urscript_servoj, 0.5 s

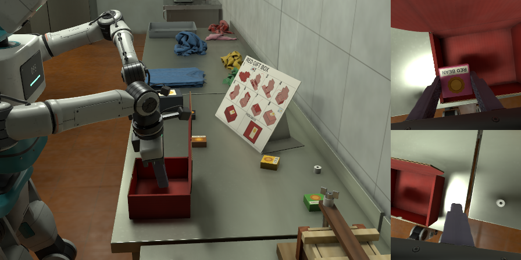R joints 109 60 -107 95 -72 73 -148, 511 -283 186, 14 28 -95, 2 -96 -28, 0. L joints 107 12 -112 95 96 -69 79, 474 15 125, 17 0 -99, -3 -100 0, 57. Torso joints 364. Base. Camera 541 -1266 750, 5 92 -40, 100 -6 -1
servoj([1.8940, 1.0539, -1.8672, 1.6547, -1.2500, 1.2751, -2.5896]) # right
rq_move(255) # right
servoj([1.8732, 0.2150, -1.9569, 1.6597, 1.6734, -1.2025, 1.3703]) # left
rq_move(141) # left
set_torso([0.364])
set_base([0.000, 0.000, 0.0000])

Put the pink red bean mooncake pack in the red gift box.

servoj([1.8919, 1.0539, -1.8679, 1.6554, -1.2507, 1.2722, -2.5895]) # right
servoj([1.8174, -0.1025, -1.8995, 1.3772, 1.7093, -1.2490, 1.4162]) # left
rq_move(147) # left
set_torso([0.365])
set_base([0.000, 0.000, 0.0002])
